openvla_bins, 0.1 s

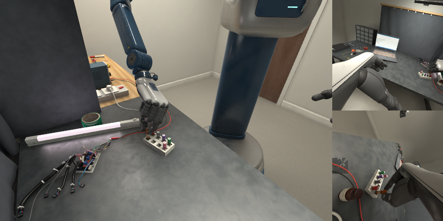R -72 72 683, -28 95 16, 75 32 -58, 1, tips 21 49 177, 23 79 179, 9 64 89, -15 61 79, -31 60 72. L 509 -8 537, -71 43 56, 35 -48 81, 136, tips 21 15 175, 30 -148 177, 6 -149 178, -18 -150 173, -40 -147 146. Camera 515, 1 -83 -56

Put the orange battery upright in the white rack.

128 130 128 128 128 128 0 128 128 128 128 128 128 128 128 128 128 128 128 128 128 128 128 128 128 128 128 128 255 128 128 128 128 128 128 128 128 128 128 128 128 128 128 128
